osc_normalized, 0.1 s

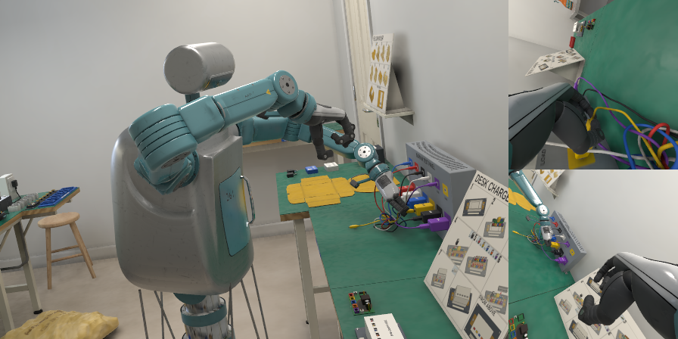R 442 -151 1173, 19 18 -97, 68 68 26, 18, tips 17 24 106, 17 70 108, 7 43 74. L 554 351 866, 49 10 -87, -21 98 0, 0, tips 18 -35 106, 19 -54 108, 6 -43 75. Base. Camera 600 -1437 1424, -26 94 -20, 96 24 -15

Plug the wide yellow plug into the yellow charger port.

[0.000, 0.000, 0.000, 0.000, 0.000, 0.000, 0.63, 0.000, 0.000, 0.000, 0.000, 0.000, 0.000, 0.000, 0.000, 0.000, 0.012, 0.007, 0.002, 0.000, 0.000, 0.000, 1.00, 0.003, -0.009, -0.001, -0.007, -0.010, 0.000, 0.000, 0.000, 0.000, 0.000, 0.000, 0.000]
